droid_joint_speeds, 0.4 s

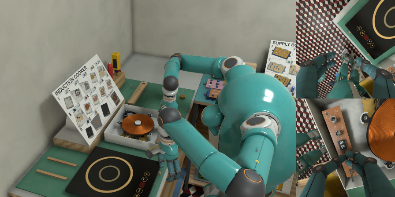R joints 74 55 -58 130 -98 96 -63, 340 -125 78, 1 2 -100, 88 -48 0, 0, tips 0 -10 145, 12 7 146, -12 6 147. L joints 83 93 -54 128 -72 92 -3, 345 293 199, 0 -1 -100, 50 -87 1, 51, tips 0 35 145, 12 -33 146, -12 -34 146. Torso joints 469. Base. Camera 366 1004 976, 5 -83 -55, -100 -7 1

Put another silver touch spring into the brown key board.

[-0.04, -0.01, -0.03, -0.01, -0.06, -0.03, -0.01, 1.00, 0.000, -0.004, 0.002, 0.000, 0.000, 0.000, 0.000, 0.003, 0.001, 0.00, 0.00, 0.00, 0.00, 0.00, 0.00, 0.00, 0.59, 0.000, 0.000, 0.000, 0.000, 0.000, 0.000, 0.000, 0.000, 0.000, 0.000, 0.000, 0.000, 0.000]
